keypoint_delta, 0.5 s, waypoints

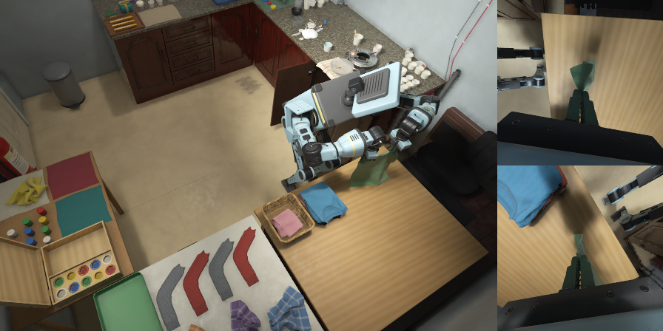R 639 1366 973, 1 100 1, -10 -1 100, 4. L 813 1364 1038, -1 100 0, 33 1 -94, 4. Base. Camera 2361, 2 83 56, 100 -3 0

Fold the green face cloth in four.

R494461497500501505490501493 L502462513504500506503500496 B500500500
